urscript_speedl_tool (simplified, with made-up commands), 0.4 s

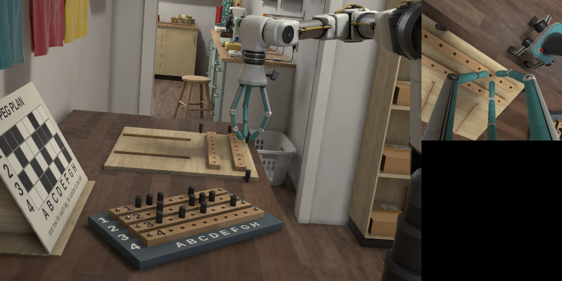R 133 370 1400, 0 100 -1, 9 -1 -100, 21, tips 0 -17 200, 14 9 199, -15 9 199. Base. Camera 453, 2 27 96, 100 -9 0

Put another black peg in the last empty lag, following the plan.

speedl(in_tool([0.047, -0.229, 0.000, 0.00, 0.00, 0.00]), a=5)
rq_move(225)
set_thumb([0.000, 0.000, 0.000])
set_index([0.000, 0.000, 0.000])
set_middle([0.000, 0.000, 0.000])
set_base([0.000, 0.000, 0.000])
